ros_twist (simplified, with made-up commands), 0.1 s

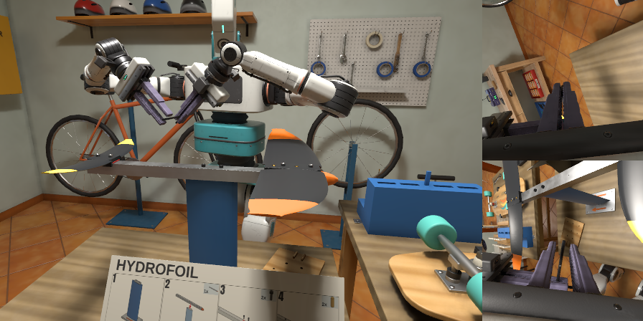R 440 -8 479, 0 71 -70, 0 -70 -71, 24. L 364 -7 466, 1 -71 -71, 1 71 -71, 4. Base. Camera 1113 538 588, -88 -40 -27, -41 91 1

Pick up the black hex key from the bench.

right_twist: {linear: {x: 0.001, y: -0.032, z: 0.030}, angular: {x: 0.00, y: 0.00, z: 0.00}}
right_gripper: {position: 0.024}
left_twist: {linear: {x: 0.036, y: 0.048, z: -0.004}, angular: {x: 0.17, y: 0.48, z: 0.52}}
left_gripper: {position: 0.000}
cmd_vel: {linear: {x: 0.000, y: 0.000}, angular: {z: 0.00}}
